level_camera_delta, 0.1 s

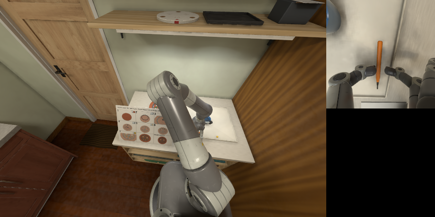R 255 814 417, -1 100 -5, -7 -5 -100, 19, tips 0 -22 158, 30 123 158, 0 20 161, -30 124 157. Base. Camera 1703, 0 77 63, 100 0 0

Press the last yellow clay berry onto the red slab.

R522482496499490500500t500500500i500501499m500500500r500499500
